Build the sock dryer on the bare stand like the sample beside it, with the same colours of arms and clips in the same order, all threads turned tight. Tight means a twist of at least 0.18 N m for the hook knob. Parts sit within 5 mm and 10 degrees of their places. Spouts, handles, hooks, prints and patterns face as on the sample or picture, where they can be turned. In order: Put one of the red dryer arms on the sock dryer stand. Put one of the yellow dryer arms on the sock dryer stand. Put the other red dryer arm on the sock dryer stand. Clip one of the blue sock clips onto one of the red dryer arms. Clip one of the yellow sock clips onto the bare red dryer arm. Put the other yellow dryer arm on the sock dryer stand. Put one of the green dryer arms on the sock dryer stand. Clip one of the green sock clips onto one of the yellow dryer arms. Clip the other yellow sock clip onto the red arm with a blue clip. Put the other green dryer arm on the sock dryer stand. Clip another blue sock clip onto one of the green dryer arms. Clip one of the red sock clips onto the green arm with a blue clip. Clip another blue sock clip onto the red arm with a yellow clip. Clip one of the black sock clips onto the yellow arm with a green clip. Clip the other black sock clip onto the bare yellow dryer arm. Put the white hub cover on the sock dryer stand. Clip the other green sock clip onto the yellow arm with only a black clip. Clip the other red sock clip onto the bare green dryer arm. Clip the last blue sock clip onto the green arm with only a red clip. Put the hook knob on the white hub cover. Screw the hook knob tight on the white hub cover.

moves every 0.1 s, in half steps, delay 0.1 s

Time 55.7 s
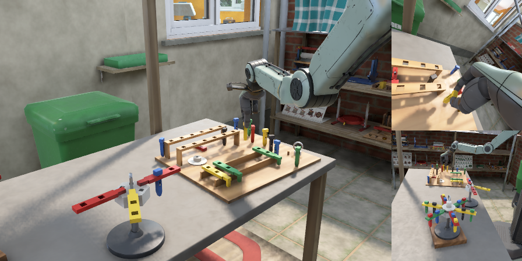C520 R548612584501600501499499600004t519540648i522575649m508553579r486550571e574553470

R461472420500472494500
R457476411500468494500
R454476405499466493500r500501499
R454476402500464494500
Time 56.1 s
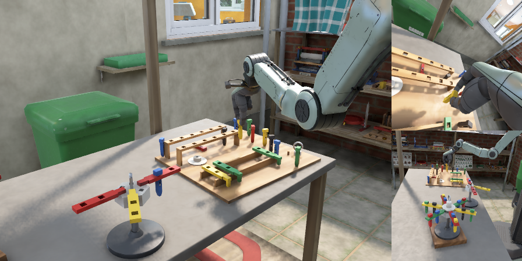C520 R538605564506600503475498597005t519540648i522575649m508554576r486551568e575565452

R452478402499464496500
R452478402499464496500
R451476405500464497500
R451478405500466497500
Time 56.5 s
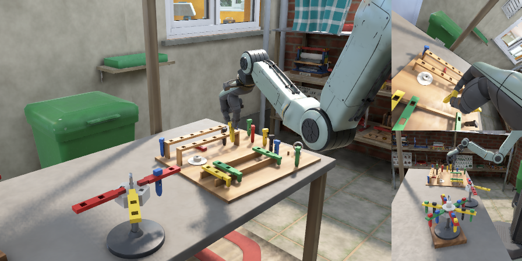C520 R529600545508599506453498588005t519540648i522575649m508554576r486552568e575570442

R450478406500466497500
R447478406500464497500
R447478406500464497500
R447476406500464500500
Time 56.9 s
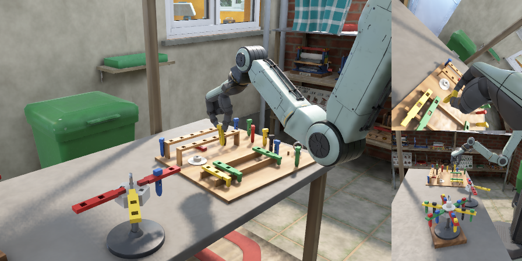C520 R518594525509599511431498572005t519540648i522575649m508554576r486552568e576574432

R446476407500464500500
R445478410499464498500
R442476410498464501500
R441476411498466501500
